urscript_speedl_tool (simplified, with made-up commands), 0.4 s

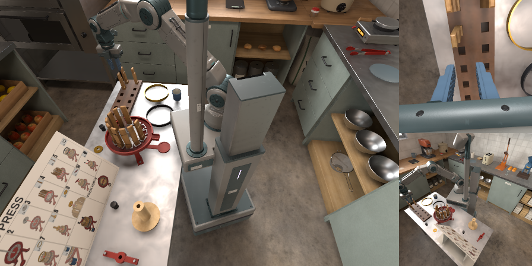R -441 647 932, 0 100 0, 100 0 -10, 28. Base. Camera 840, 1 80 61, 100 -1 0

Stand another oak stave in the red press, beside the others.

speedl(in_tool([0.057, -0.033, 0.153, -0.01, -0.01, -0.03]), a=5)
rq_move(190)
set_base([0.000, 0.000, 0.000])
